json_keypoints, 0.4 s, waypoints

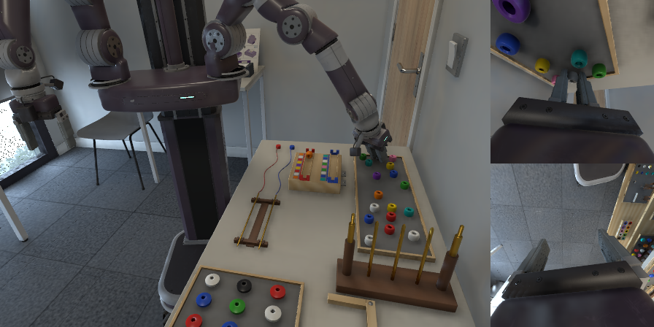R 316 -266 204, 0 0 -100, 0 100 0, 94. L 158 647 27, -30 42 -86, -81 -59 0, 21. Base. Camera 1039 290 519, -87 -6 -49, -3 100 -8
{"right": {"points": [316.4, -265.5, 323.6, 316.2, -322.5, 203.7, 316.2, -208.5, 203.6]}, "left": {"points": [194.4, 597.2, 129.7, 141.6, 635.4, 26.9, 174.6, 659.4, 26.9]}, "base": [0.0, 0.0, 0.000]}

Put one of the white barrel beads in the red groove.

{"right": {"points": [316.3, -265.7, 323.6, 316.2, -322.6, 203.6, 316.2, -208.6, 203.7]}, "left": {"points": [185.7, 580.8, 187.6, 150.4, 589.8, 71.7, 177.6, 616.1, 71.7]}, "base": [0.0, -0.1, 0.000]}
